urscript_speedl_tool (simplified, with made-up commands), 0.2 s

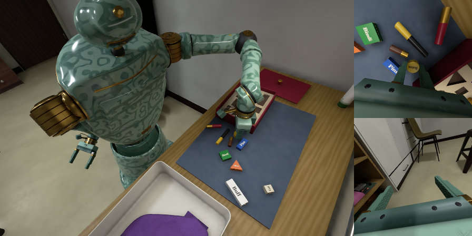R -639 870 471, -33 28 -90, -93 4 36, 110. L 201 604 437, 0 100 0, 16 0 99, 31. Base. Camera 1367, -7 74 66, 100 9 0

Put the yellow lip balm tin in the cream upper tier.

right: speedl(in_tool([0.000, 0.000, 0.000, 0.00, 0.00, 0.00]), a=5)
right: rq_move(0)
left: speedl(in_tool([-0.002, 0.001, -0.096, 0.00, 0.00, -0.06]), a=5)
left: rq_move(197)
set_base([0.000, 0.000, 0.00])
